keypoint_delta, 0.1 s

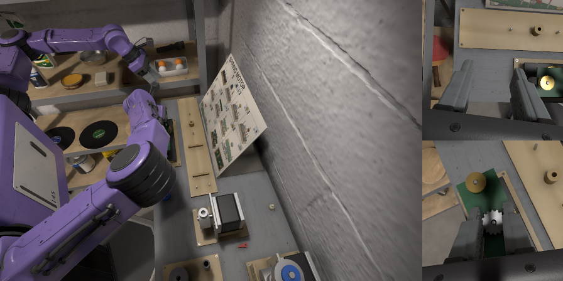R -218 601 583, 4 84 55, 100 0 -7, 26. L -242 532 738, 49 87 3, 6 0 -100, 46. Base. Camera 721, -1 79 61, 100 2 0

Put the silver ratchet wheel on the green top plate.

R501504499504500501495500501 L500500500 B500500500
